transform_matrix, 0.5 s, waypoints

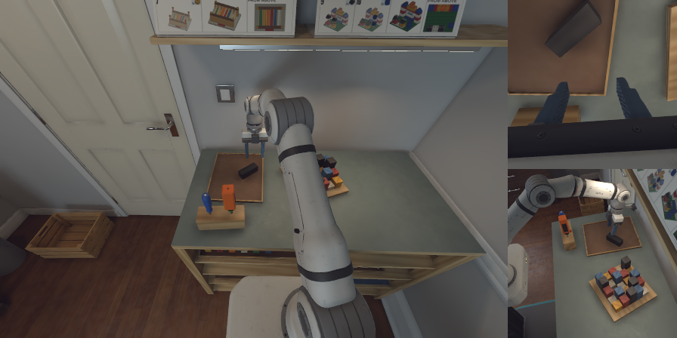R 667 154 158, -25 -1 -97, 8 -100 -1, 58. Base. Camera 4 151 755, 69 1 -72, 1 -100 0
matrix: 0.966 0.081 -0.246 0.667 0.080 -0.997 -0.012 0.154 -0.247 -0.008 -0.969 0.158; gripper: 0.058
base: 0.000 0.000 0.000

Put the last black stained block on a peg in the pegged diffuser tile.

matrix: 0.788 -0.484 -0.382 0.693 -0.428 -0.875 0.225 0.153 -0.443 -0.014 -0.896 0.126
